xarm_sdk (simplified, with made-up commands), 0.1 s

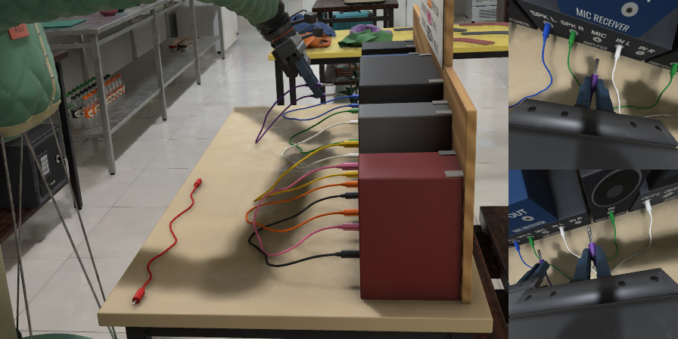R 803 151 185, 50 -2 -87, -5 -100 0, 11. L 804 300 123, 50 3 -87, 5 -100 0, 11. Base. Camera 946 -1604 567, -16 93 -32, 99 15 -7
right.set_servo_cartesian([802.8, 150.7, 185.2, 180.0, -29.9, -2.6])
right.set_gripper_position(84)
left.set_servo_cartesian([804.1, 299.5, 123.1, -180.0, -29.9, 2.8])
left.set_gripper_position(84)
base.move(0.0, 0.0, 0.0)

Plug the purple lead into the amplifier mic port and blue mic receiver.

right.set_servo_cartesian([836.0, 160.8, 168.1, 179.9, -29.8, -0.6])
right.set_gripper_position(0)
left.set_servo_cartesian([836.8, 307.1, 81.8, -180.0, -29.8, 1.4])
left.set_gripper_position(0)
base.move(0.0, 0.1, 0.0)
